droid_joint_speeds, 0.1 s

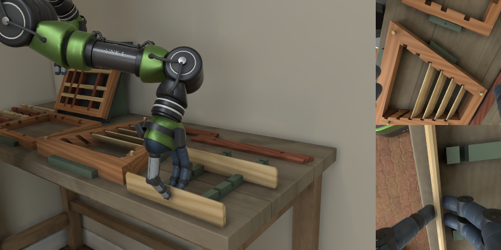R joints 74 -3 81 -32 -97 -59, 117 -536 42, 5 -1 -100, 97 -24 5, 5, tips 0 -10 146, 12 11 147, -12 11 147. L joints -51 1 110 -31 -85 -132, 393 -70 246, 0 0 -100, 100 3 0, 126, tips 0 75 145, 12 -74 147, -12 -74 147. Torso joints 842. Base. Camera -451 -883 356, 85 45 -27, 45 -89 -5

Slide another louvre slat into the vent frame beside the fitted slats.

[0.00, 0.00, 0.00, 0.00, 0.00, 0.00, 1.00, 0.000, 0.012, -0.001, 0.000, -0.011, -0.004, 0.000, -0.011, -0.004, 0.00, 0.00, 0.00, 0.00, 0.00, 0.00, 0.00, 0.000, 0.000, 0.000, 0.000, 0.000, 0.000, 0.000, 0.000, 0.000, 0.000, 0.000, 0.000, 0.00]
